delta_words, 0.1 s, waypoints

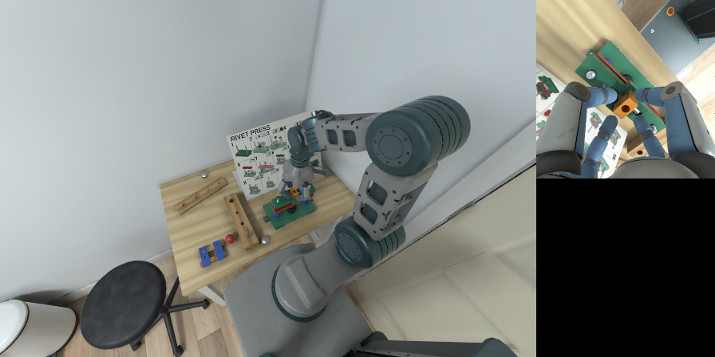R 100 626 433, 0 100 0, -89 0 -45, 43, tips 0 -31 157, 31 0 157, 0 31 157, -31 0 157. Base. Head -28 52. Camera 792, 0 79 62, 100 0 0

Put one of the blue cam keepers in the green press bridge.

R up 7 tipaway 0 open 1t500500500i499500499m500501500r500500500 B500500500 E501500
